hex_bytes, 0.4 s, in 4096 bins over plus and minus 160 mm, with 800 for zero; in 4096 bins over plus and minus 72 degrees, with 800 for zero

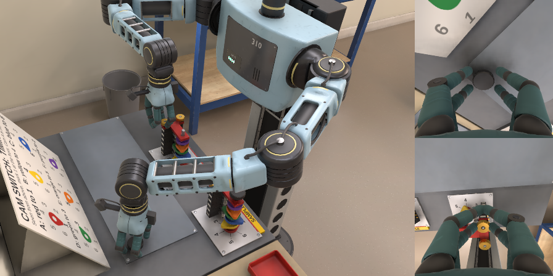R -72 747 917, 0 100 0, -47 0 88, 0, tips 19 -5 129, 19 5 130, -19 16 131, -19 -18 130. L -97 857 588, 0 100 0, 22 0 98, 38, tips 19 27 131, 19 -27 131, -19 -28 131, -19 28 131. Camera 887, 6 65 75, 100 -9 0

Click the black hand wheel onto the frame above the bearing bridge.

7EC8567FF8017FFA5CFF2800800800800800800800800800800800800800800800800800800A92800800800800800800800800800800800800
